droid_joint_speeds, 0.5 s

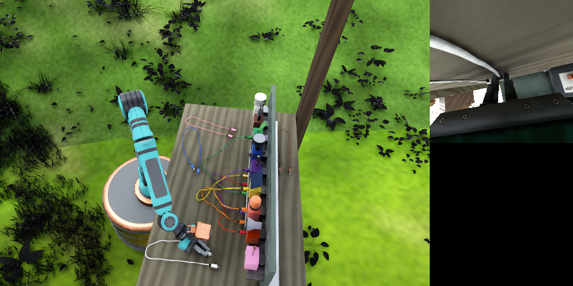R joints 55 -2 127 82 34 -106, 528 -454 837, 82 -21 -54, 25 97 0, 13. Base. Camera 662 -924 2198, -14 62 -77, 97 23 2

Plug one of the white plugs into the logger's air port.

[0.11, -0.22, -0.06, -0.68, 0.24, 0.61, 1.00, 0.000, 0.000, 0.000]
